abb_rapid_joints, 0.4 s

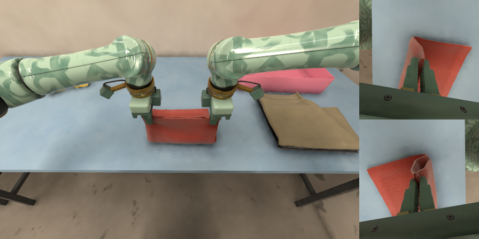R joints 116 28 -109 107 123 -90 13, 481 -107 124, 6 -2 -100, -100 0 -6, 5. L joints 96 29 -84 104 122 -115 22, 487 96 122, 4 0 -100, 100 -1 4, 6. Torso joints 257. Base. Head 0 50. Camera 178 0 487, 64 0 -77, 0 -100 0
T_ROB_R: MoveAbsJ [116.3,28.3,-108.9,107.0,122.6,-90.2,13.2], vmax, fine, tool0;
T_ROB_R: g_MoveTo 4.6;
T_ROB_L: MoveAbsJ [95.8,28.7,-84.3,104.3,121.7,-114.7,22.4], vmax, fine, tool0;
T_ROB_L: g_MoveTo 6.2;
Set_torso [256.8];
Set_base [0.0,0.0,0.0];
Set_head [-0.1,50.0];

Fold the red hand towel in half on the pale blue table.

T_ROB_R: MoveAbsJ [117.8,29.4,-109.5,113.8,122.1,-89.3,18.1], vmax, fine, tool0;
T_ROB_R: g_MoveTo 0.0;
T_ROB_L: MoveAbsJ [96.7,30.4,-85.8,111.4,122.4,-113.7,27.4], vmax, fine, tool0;
T_ROB_L: g_MoveTo 5.6;
Set_base [29.4,0.0,0.0];
